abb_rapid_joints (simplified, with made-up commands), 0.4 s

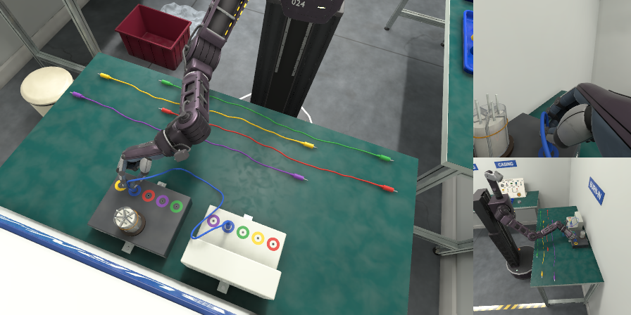R joints 41 20 -25 72 -31 -73 114, 675 -321 99, 72 -17 -67, 5 -95 29, 2, tips 13 31 105, 20 46 105, 6 45 106, -8 34 55, -18 33 50. Torso joints 640. Base. Camera 848 -58 713, -44 -5 -90, -23 97 6
MoveAbsJ [40.7,20.2,-24.9,72.0,-30.8,-73.4,114.1], v10, fine, tool0;
g_MoveTo 2.4;
Set_thumb [12.7,30.6,104.5];
Set_index [20.2,46.2,105.4];
Set_middle [5.6,44.9,106.0];
Set_ring [-8.4,33.5,55.4];
Set_little [-17.7,32.8,49.8];
Set_torso [639.7];
Set_base [0.0,0.0,0.0];

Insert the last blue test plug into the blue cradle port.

MoveAbsJ [40.7,19.7,-25.1,69.8,-31.6,-71.9,115.5], v30, fine, tool0;
g_MoveTo 0.2;
Set_thumb [12.7,29.6,104.2];
Set_index [20.3,38.5,104.0];
Set_middle [5.5,45.5,104.7];
Set_ring [-8.5,33.6,55.6];
Set_little [-17.4,32.8,49.8];
